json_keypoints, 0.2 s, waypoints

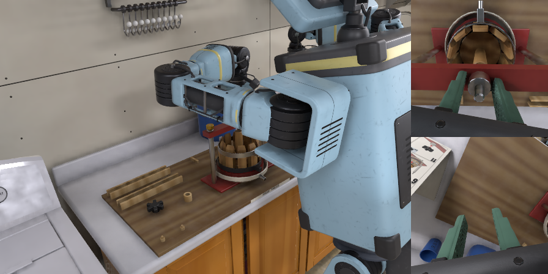R 469 -349 265, 0 1 -100, -66 75 1, 37. L 424 22 244, 1 -1 -100, 22 98 -1, 37. Base. Camera -395 777 679, 73 -54 -42, -62 -78 -8
{"right": {"points": [469.7, -349.6, 385.0, 488.2, -370.1, 264.9, 450.7, -327.9, 265.2]}, "left": {"points": [423.7, 23.2, 364.3, 430.7, 50.4, 244.2, 418.2, -5.7, 244.5]}, "base": [0.0, 0.0, 0.000]}

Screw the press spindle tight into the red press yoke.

{"right": {"points": [470.7, -349.8, 385.0, 488.1, -370.2, 264.7, 450.8, -327.7, 265.3]}, "left": {"points": [423.4, 23.2, 364.6, 430.6, 51.7, 244.4, 417.7, -7.2, 244.8]}, "base": [0.7, 0.3, 0.000]}
